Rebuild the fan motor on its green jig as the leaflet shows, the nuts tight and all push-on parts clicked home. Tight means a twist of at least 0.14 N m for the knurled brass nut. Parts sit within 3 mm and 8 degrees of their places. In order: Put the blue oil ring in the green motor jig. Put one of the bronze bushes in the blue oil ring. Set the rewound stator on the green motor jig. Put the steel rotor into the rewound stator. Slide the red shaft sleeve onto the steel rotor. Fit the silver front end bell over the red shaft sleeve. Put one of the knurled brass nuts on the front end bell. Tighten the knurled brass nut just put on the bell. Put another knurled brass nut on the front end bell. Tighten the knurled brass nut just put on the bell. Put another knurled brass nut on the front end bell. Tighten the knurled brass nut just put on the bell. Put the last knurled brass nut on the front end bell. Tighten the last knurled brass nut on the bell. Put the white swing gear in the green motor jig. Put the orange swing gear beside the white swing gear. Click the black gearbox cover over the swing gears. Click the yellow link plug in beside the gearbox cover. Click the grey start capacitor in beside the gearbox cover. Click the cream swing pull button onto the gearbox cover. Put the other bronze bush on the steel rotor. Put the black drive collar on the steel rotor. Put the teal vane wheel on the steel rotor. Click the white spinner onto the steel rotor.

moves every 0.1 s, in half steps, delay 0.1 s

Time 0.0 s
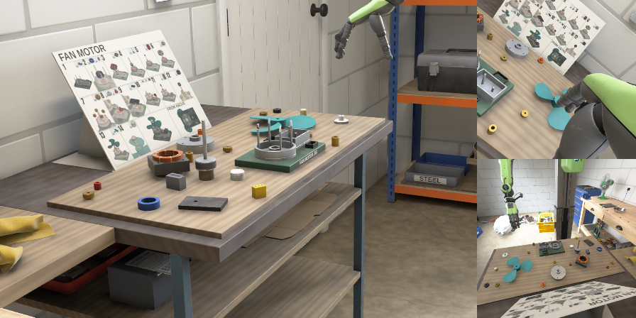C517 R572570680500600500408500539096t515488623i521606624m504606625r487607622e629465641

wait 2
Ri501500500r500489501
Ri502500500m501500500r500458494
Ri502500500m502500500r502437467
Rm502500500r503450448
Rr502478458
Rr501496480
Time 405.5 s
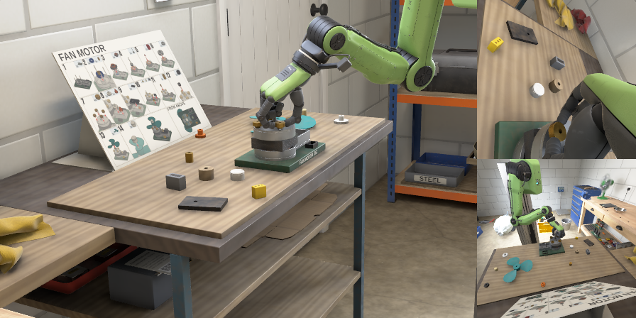C517 R519600628491598520409500459011t519528606i517566608m507544569r490541562e598578672

Rt487502500i511496500
Rt490504500i508495500
Rt496505500i503494500
Rt502507499i498493499
Rt505507499i496493498
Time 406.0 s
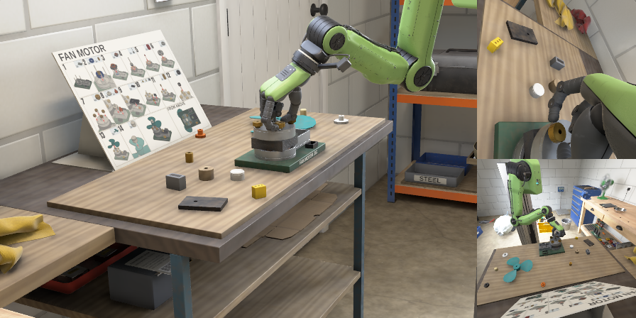C517 R518600628491598520409500459006t505531607i530561608m507544569r490541562e598578672

Rt505505499i496495498
Rt505504499
Rt506504498i496496498
Rt507503498i496497498
Rt508503498i495497498
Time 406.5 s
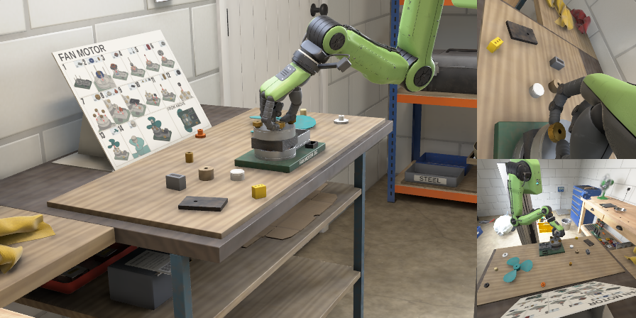C517 R518600629491598520409500459003t508533607i527559609m507544569r490541562e598578672

Rt509503498i495496498
Ri495495497
Rt508504497i496495497
hold
Rt504498499i499500499
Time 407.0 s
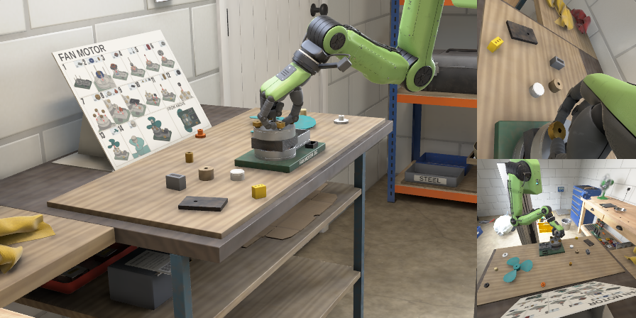C517 R519600629491598520409500459007t516532607i518563609m507544569r490541562e598578672

R498500498t503497499i500503499
Rt502496500i500503499
Rt498498500i502502499
Rt492500500i507500500
Rt488502500i511497500
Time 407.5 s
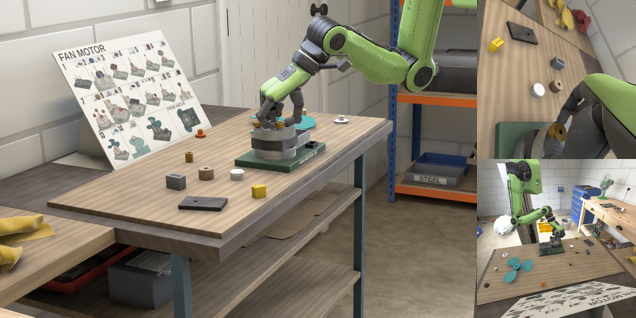C517 R519600628491598520409500459012t518528606i519566608m507544569r490541562e598578672

Rt488503500i510496500
Rt494504500i505495500
Rt500506500i500494499
Rt504507499i496493498
Rt506506499i496494498
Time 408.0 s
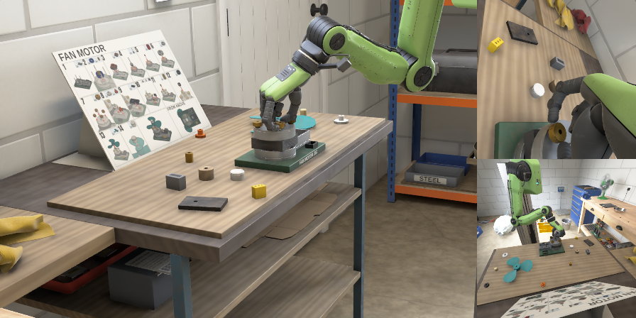C517 R518600628491598520409500459004t506533607i529559608m507544569r490541562e598578672

hold
Rt505504498i497496498
Rt506504498i496497498
Rt507503498i495497498
Rt508503498i494497498
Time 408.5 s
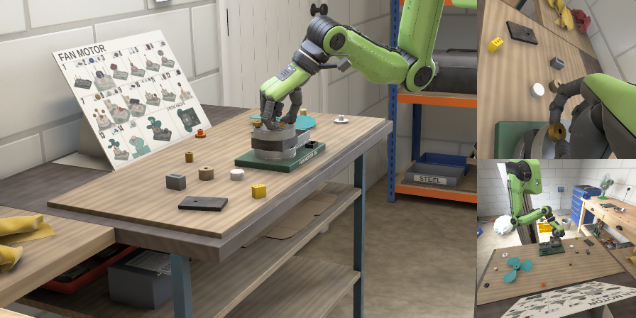C517 R519600629491598520409500459004t509533607i526560608m507544569r490541562e598578672

Rt508503498i494496498
Rt507503498i495495498
Rt507504497
Rt504499499i499499499
Rt503498499i500502499
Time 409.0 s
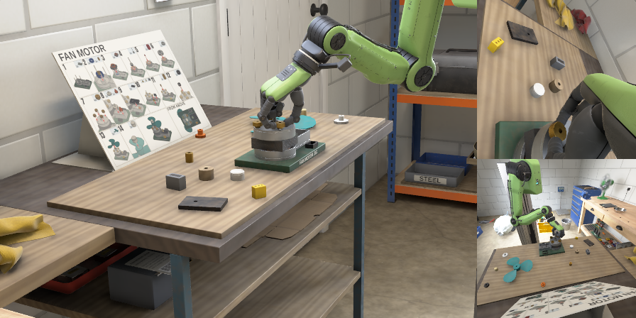C517 R519600629491598520409500459007t518531607i518562609m507544569r490541562e598578672

Rt502497499i500504499
Rt499498499
Rt494499500i505501500
Rt489501500i510498500
Rt487503500i512496500
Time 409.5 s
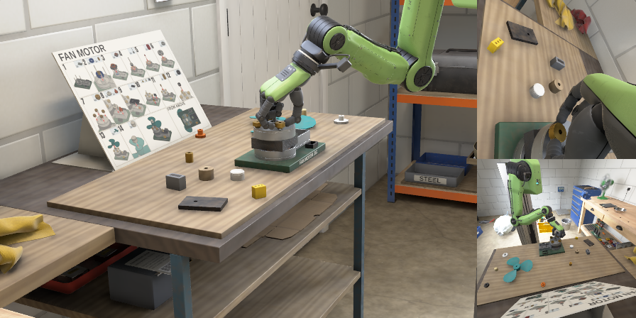C517 R518600628491598520409500459012t514528607i523566609m507544569r490541562e598578672

Rt491504500i507495500
Rt497505500i501494499
Rt503507499i497493498
Rt505507499i496493498
Rt505505499
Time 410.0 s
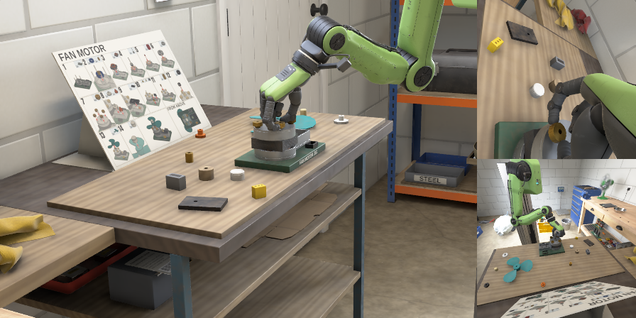C517 R518600628491598520409500459002t507534607i528558608m507544569r490541562e598578672

R500500500t505504499i496496499
Rt506503498i496497498
Rt507503498i495497498
Rt508503497i495497497
Rt509503497i495496497
Rt508503497i495495497
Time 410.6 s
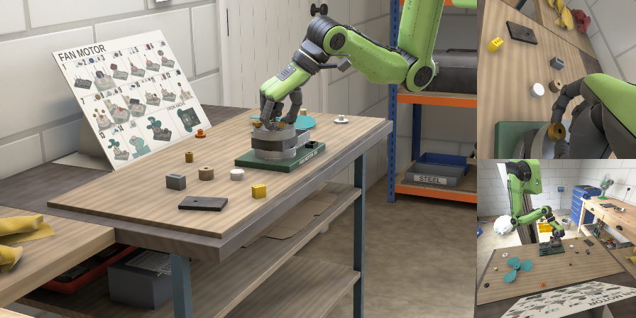C517 R519600629491598520409500459005t511533607i523562609m507544569r490541562e598578672

Rt508503498
Rt506504498
Rt503498500i499500500
Rt502497500i499503500
Rt501497500
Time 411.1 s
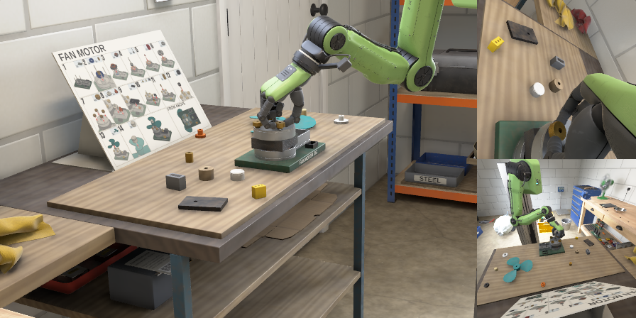C517 R519600629491598520409500459008t518531607i518563609m507544569r490541562e598578672

Rt497498500i503502499
Rt491500500i508500499
Rt487502500i511497500
Rt489503500i510496500
Rt495504499i504495499
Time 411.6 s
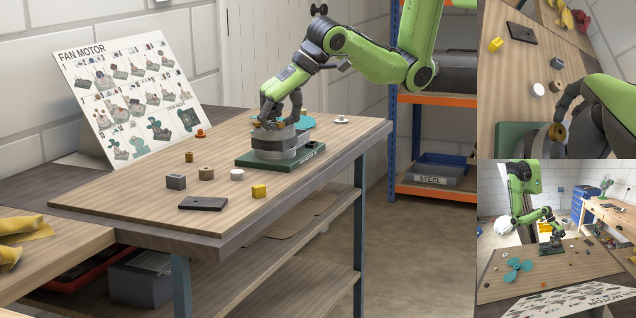C517 R518600628491598520409500459010t508529607i527564609m507544569r490541562e598578672

Rt501506499i499493498
Rt505508499i496492498
Rt505506499i496494499
Rt505504499
Rt505504498i496497498
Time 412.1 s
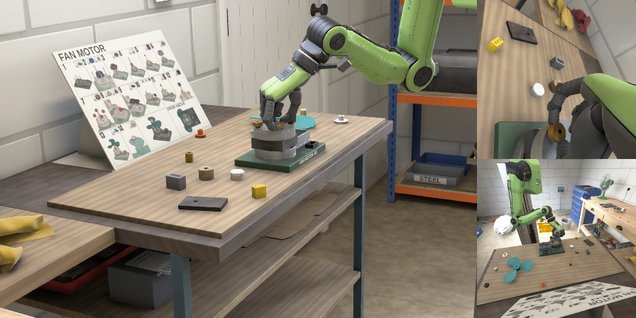C517 R518600629491598520409500459003t507534607i528558608m507544569r490541562e598578672

Rt506503498i496497498
Rt507503498i495497498
Rt508503498i495497498
Rt508503498i495496498
Rt508503497i496495497
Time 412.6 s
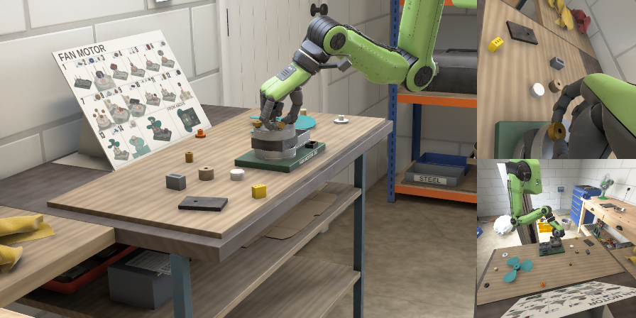C517 R519600629491598520409500459006t512532607i522562609m507544569r490541562e598578672

hold
Rt503499499i498499499
Rt502498499i499502499
Rt502497499i499504499
Rt499498500i501503500
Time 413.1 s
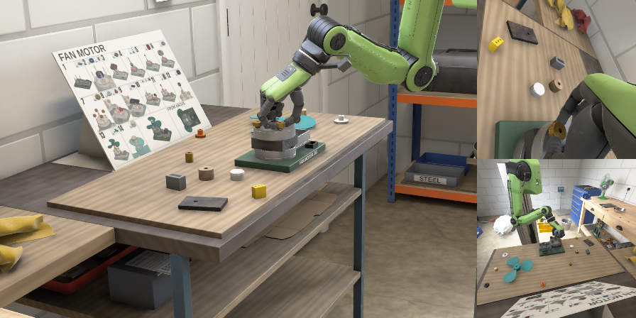C517 R519600629491598520409500459009t518530607i518564609m507544569r490541562e598578672

Rt493499500i506501500
Rt488501500i511497500
Rt487502500i511495500
Rt492504500i506495500
Rt499505500i501494499
